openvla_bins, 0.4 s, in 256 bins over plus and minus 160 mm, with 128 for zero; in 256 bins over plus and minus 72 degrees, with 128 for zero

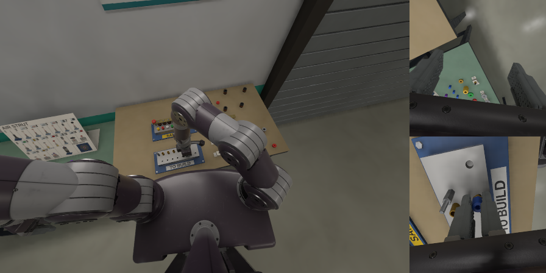R -101 98 853, 0 46 89, 24 86 -45, 15. L -491 257 503, 1 46 89, -37 83 -43, 94. Base. Camera 874, 0 -46 -89

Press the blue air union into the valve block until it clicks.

127 129 127 128 128 128 1 128 128 128 128 128 128 255 128 128 128
